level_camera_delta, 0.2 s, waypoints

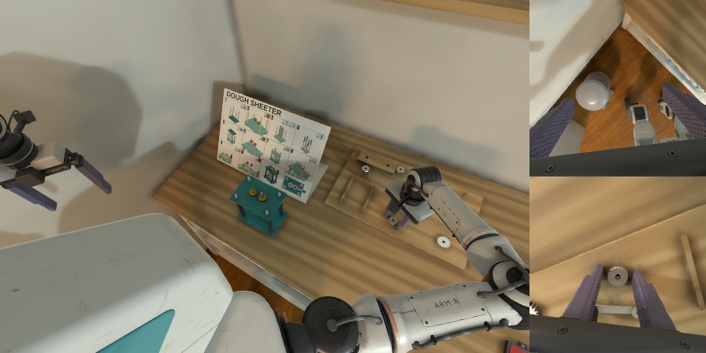R 345 866 361, 0 100 0, -46 0 89, 43. L -523 542 322, 0 100 0, 95 0 30, 128. Base. Camera 890, -8 84 54, 100 10 0

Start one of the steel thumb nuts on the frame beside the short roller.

R500500500500500500460 B500500500
